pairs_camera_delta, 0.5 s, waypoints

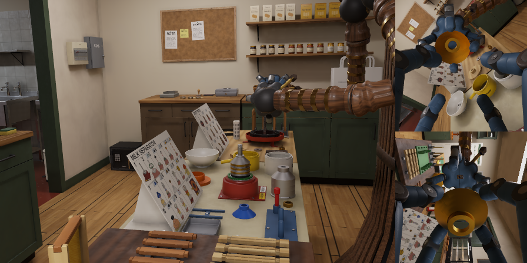R 309 -164 1571, -19 19 -96, -71 -70 0, 74, tips 0 -47 179, 48 1 179, 0 46 178, -46 0 178. L 282 -125 1461, 24 -10 97, 97 6 -23, 82, tips 0 51 178, 51 0 179, 0 -51 179, -51 0 178. Base. Camera 1337, -3 -98 -19

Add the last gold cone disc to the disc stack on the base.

R: position x=-18 y=+17 z=-6 rotation rx=+11.9 ry=+0.1 rz=-2.7 grip=-15 thumb thumb_x=+0 thumb_y=+6 thumb_z=-2 index index_x=-10 index_y=-1 index_z=-3 middle middle_x=+1 middle_y=-6 middle_z=-1 ring ring_x=+8 ring_y=-1 ring_z=-2 | L: position x=-33 y=+63 z=-50 rotation rx=-16.0 ry=+5.6 rz=+12.1 grip=-32 thumb thumb_x=+0 thumb_y=-17 thumb_z=+1 index index_x=-16 index_y=+0 index_z=+0 middle middle_x=+0 middle_y=+16 middle_z=+0 ring ring_x=+17 ring_y=+0 ring_z=+1 | base forward=+0 left=+0 turn_left=+0.0
